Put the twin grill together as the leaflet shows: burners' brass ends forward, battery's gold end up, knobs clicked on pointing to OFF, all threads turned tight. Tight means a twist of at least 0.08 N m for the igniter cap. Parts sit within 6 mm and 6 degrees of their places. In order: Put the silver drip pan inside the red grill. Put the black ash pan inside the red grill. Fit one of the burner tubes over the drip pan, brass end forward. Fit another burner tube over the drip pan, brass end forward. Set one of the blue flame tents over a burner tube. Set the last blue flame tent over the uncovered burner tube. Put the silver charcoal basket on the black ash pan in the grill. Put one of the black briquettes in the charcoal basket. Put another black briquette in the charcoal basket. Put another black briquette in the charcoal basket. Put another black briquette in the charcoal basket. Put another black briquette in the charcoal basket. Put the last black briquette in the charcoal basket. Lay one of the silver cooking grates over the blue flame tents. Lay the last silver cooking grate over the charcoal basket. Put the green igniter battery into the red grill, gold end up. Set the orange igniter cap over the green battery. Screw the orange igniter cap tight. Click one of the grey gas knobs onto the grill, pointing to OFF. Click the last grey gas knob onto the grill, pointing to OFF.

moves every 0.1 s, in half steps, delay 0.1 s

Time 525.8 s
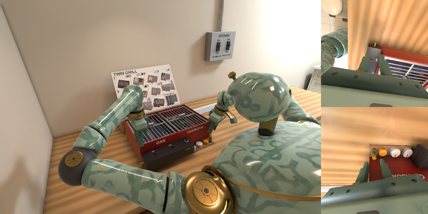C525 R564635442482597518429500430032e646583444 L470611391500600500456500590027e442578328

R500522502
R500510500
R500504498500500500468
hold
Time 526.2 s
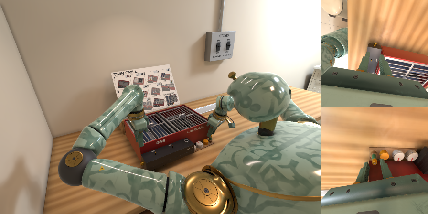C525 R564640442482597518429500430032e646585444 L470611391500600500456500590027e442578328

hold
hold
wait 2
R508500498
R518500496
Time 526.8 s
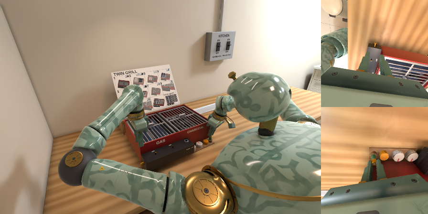C525 R564640442482597518429500430012e646585444 L470611391500600500456500590027e442578328

R529500492
R537500491
R535500491
R527500492
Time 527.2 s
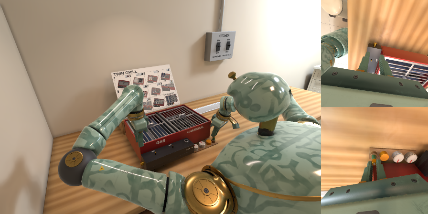C525 R570640441481597518429500430012e653585442 L470611391501600500456500590027e442578328

R515500495
hold
hold
hold
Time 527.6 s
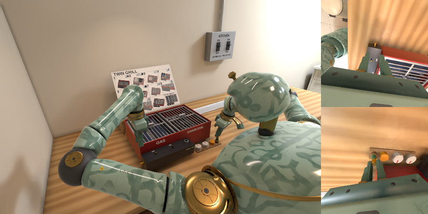C525 R573640440482597518429500430012e655586441 L470611391500600500456500590027e442578328

R500482500
R500464500
R491444496500498500500
R475432489500494500500
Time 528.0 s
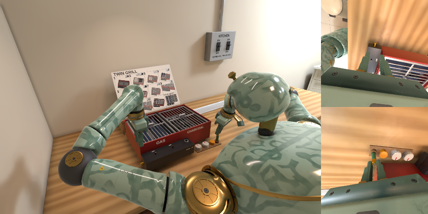C525 R572633440482597518429500429012e654581441 L470611391500600500456500590027e442578328

R442438475500484500500
R411452463500474500500
R397460456500470500500
R395462454500470502500
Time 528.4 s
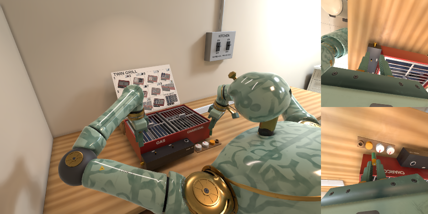C525 R555621432480597514442500418012e636572443 L470611391500600500456500590027e442578328

R395464454500470502500
R397464456500470502500
R410470461500472502500
R428476468501478504500e428498488
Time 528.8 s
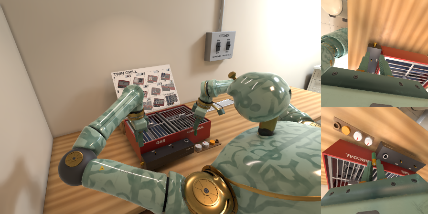C525 R533614423477597510462500408012e614568442 L470611391500600500456500590027e442578328

R451482477501486504500e449506492
R471490488500492502500e474502495
R487494495e487500496
R496498499500498500500
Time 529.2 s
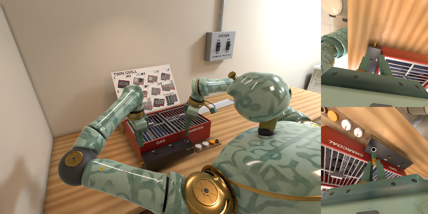C525 R525611419476597508469500405012e606568440 L470611391500600500456500590027e442578328

hold
R500498498
hold
hold
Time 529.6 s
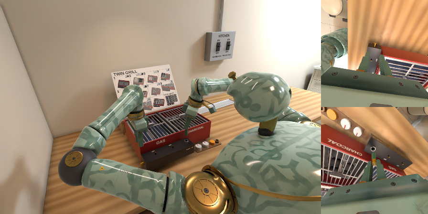C525 R525611419476597508469500405012e606568440 L470611391500600500456500590027e442578328

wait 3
R502516500
R502534500
R500536500
R500530500
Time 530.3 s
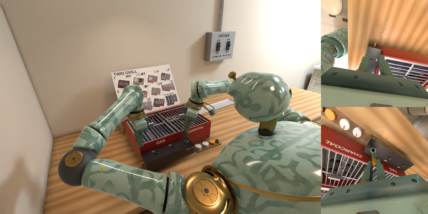C525 R525616419476597508469500405012e606572441 L470611391500600500456500590027e442578328

R502520498
R502510498
R502508500
R502508500
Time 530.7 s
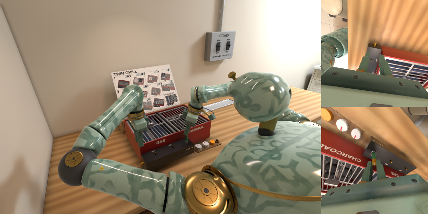C525 R525620419476597508469500405012e606574442 L470611391500600500456500590027e442578328

hold
hold
hold
R500510500
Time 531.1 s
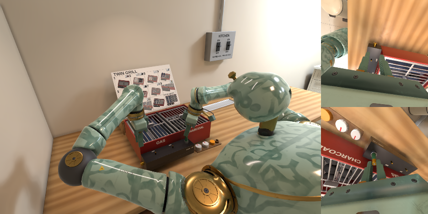C525 R525621419476597508469500405012e606574442 L470611391500600500456500590027e442578328

R500522500
R500528498
R502528498
R502526500
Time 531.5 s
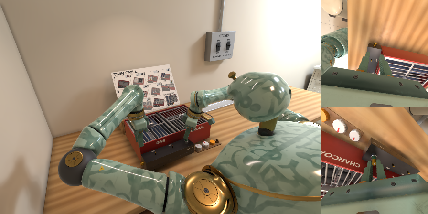C525 R525627419476597508469500405012e606578443 L470611391500600500456500590027e442578328

R502520500
R500510500
R500502498
hold
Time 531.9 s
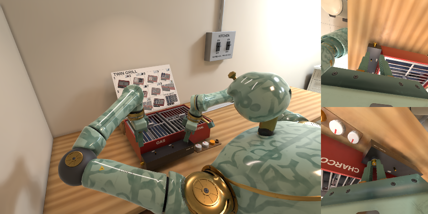C525 R525630419476597508469500405012e606580443 L470611391500600500456500590027e442578328

hold
R502500500500500500511
hold
R500496500
R500480498
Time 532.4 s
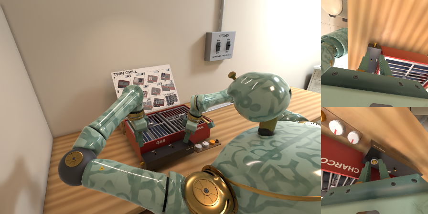C525 R525630419476597508469500405023e606580443 L470611391500600500456500590027e442578328

R502458498
R504432499
R514420499500500500521
R556456495500498502500
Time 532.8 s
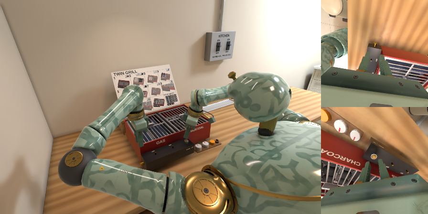C525 R526619419476597508469500405023e608571441 L470611391500600500456500590027e442578328

R598502492501494504500e591512518
R618530497501494504500
R618542507501494504500
R606550528501492504500
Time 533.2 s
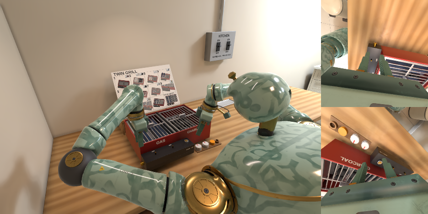C525 R547620419472596508473500404044e631576445 L470611391501600500456500590027e442578328

R592556551501490504500
R570554565501492504500
R546544564501494504500
R526530548502496502500
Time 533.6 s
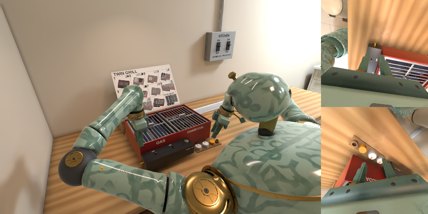C525 R564631431467594507479499402044e654590442 L470611391500600500456500590027e442578328

R514518530502498500500
R507508515
R503502505
hold
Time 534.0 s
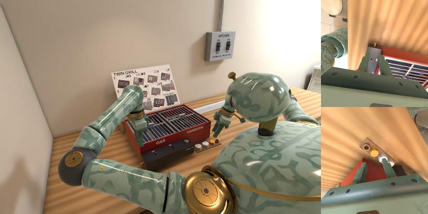C525 R567634437467594507480500402044e657593441 L470611391500600500456500590027e442578328

R500500500
hold
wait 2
R497516496
R494536493
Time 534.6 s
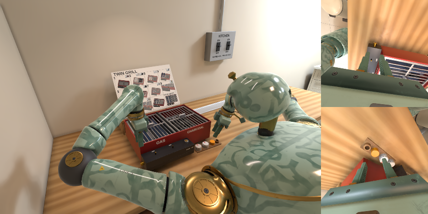C525 R567635437467594507480500402044e657593441 L470611391500600500456500590027e442578328

R493550495
R491554498500500502500
R494544499
R496530499
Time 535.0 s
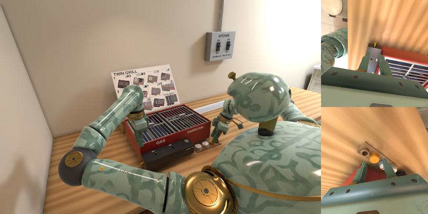C525 R565646436466594507480500402044e655600441 L470611391500600500456500590027e442578328

R498516500
R500506500500500500460
R502500500500500500460
R502500498500500500471
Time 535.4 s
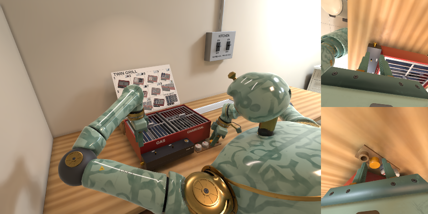C525 R565649436466594507480500402028e655601441 L470611391500600500456500590027e442578328

hold
hold
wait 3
R500480500
R500458500
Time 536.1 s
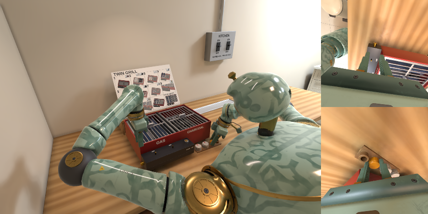C525 R565649436466594507480500402028e655600441 L470611391500600500456500590027e442578328

R500436498
R497420496
R487404495500502500500
R471400488500508500500
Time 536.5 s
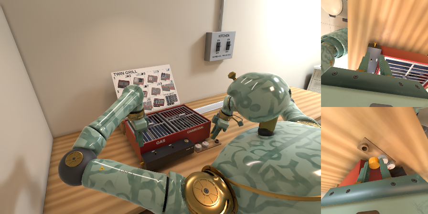C525 R564633436466594507480500402028e653590442 L470611391500600500456500590027e442578328

R440418473500516500500
R410444459500524500500
R392470452500530500500
R390490451500530502500
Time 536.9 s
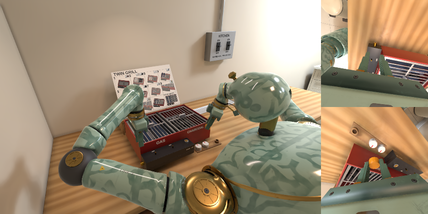C525 R549618429468594512466500406028e631575445 L470611391500600500456500590027e442578328

R401498455500526502500
R417500462500522502500
R442500475500516502500
R467498486500510502500
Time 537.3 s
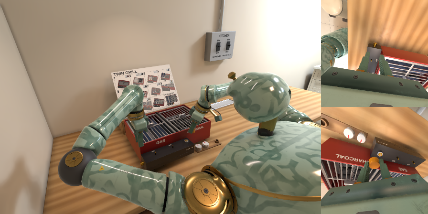C525 R529617420472594518449501414028e609568441 L470611391500600500456500590027e442578328

R486498493e483504497
R495500497
R498500498500500502500
hold
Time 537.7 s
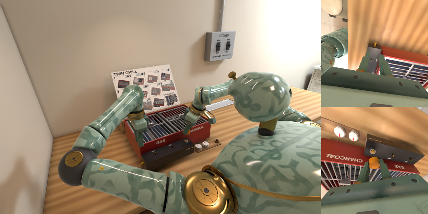C525 R525617419471594519446500416028e607568440 L470611391500600500456500590027e442578328

hold
hold
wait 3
R502510500503500504500
R502522502506500509500
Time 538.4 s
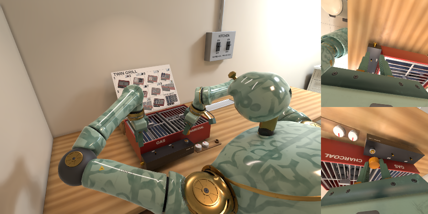C525 R525618419470593520446500416028e607569441 L470611391500600500456500590027e442578328

R502534502509500513500
R504538501509500514500
R504530499507500513500
R502520500506500509500
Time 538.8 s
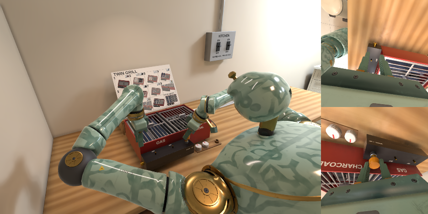C525 R526626419461589525446500416028e610575443 L470611391501600500456500590027e442578328

R502516500
R502512498
R500510498
R500510500
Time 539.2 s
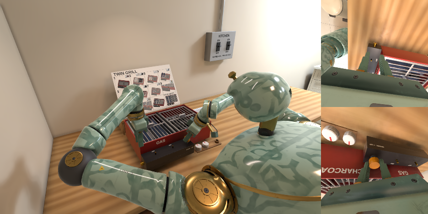C525 R526629419459588526446500416028e610577444 L470611391500600500456500590027e442578328

R498506500
R498504502
R495506505497500496500
R493506506494500493500
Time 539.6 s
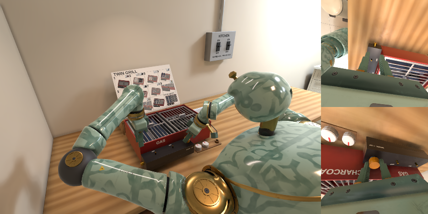C525 R525629419460588525446499416028e609578444 L471610391500600501456500590027e442578328

R493506506494502489500
R497504505493502485500
R496500503493500487500
R496500503494500491500
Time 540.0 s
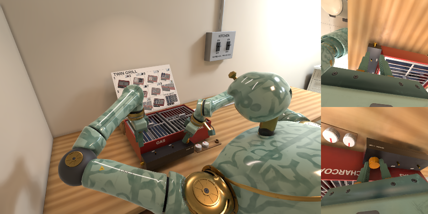C525 R525630419469593520446500416028e606576443 L470611391500600501456500590027e442578328

hold
hold
R496500503500500500500
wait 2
R498500500
R502500500500500500511
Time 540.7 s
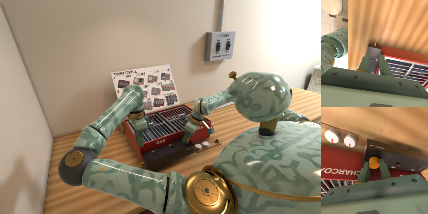C525 R525630419471594518446500416028e606576442 L470611391500600500456500590027e442578328

hold
hold
R502498498
R502496498
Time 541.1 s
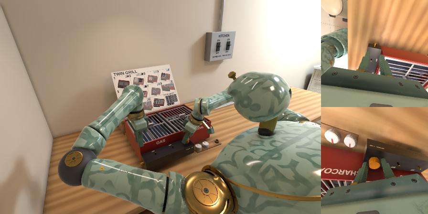C525 R525630419471594518446499416039e606576443 L470611391500600500456500590027e442578328

R504482497499500496500
R505472497494502491500
R502478498485502475500
R500490498474500460500
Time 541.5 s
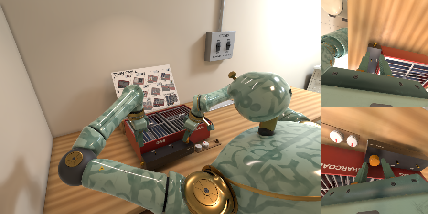C525 R526626419481597513445500416039e603572441 L470611391500600500456500590027e442578328

R500494498477500466500
R500496498485492476496
R502498500493456487500
R502504500499418496500
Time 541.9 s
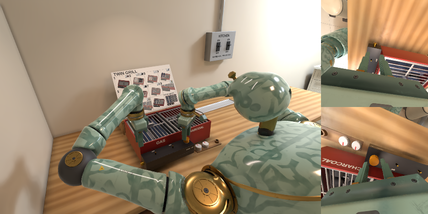C525 R526626419500600500458500409035e596571438 L470611391500600500456500590027e442578328

R502504500500402500500e492552512
R500502500500400500500
R500500498500400500500
R502500498502400500500
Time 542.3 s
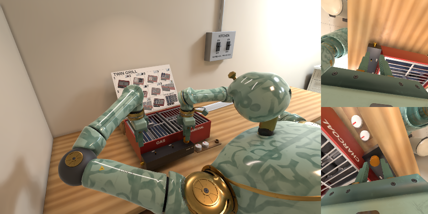C525 R526626419500600499533499406035e595582440 L470611391500600500456500590027e442578328

R502502498508400500500
R500502500515406503500e492542502
R500502500511442504500
hold
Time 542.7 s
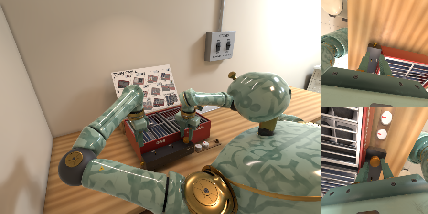C525 R526627419496600506583506445035e594590440 L470611391500600500456500590027e442578328

hold
hold
R502498498500500500500
hold
hold
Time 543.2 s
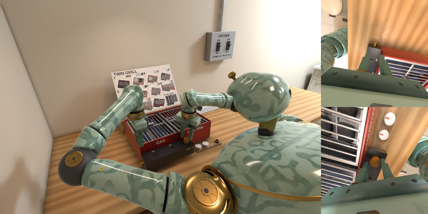C525 R526627419496600506583506445035e594590440 L470611391500600500456500590027e442578328

hold
R500500500
R500502498
R502508498
R502514498500500498500
R502514498493500495500
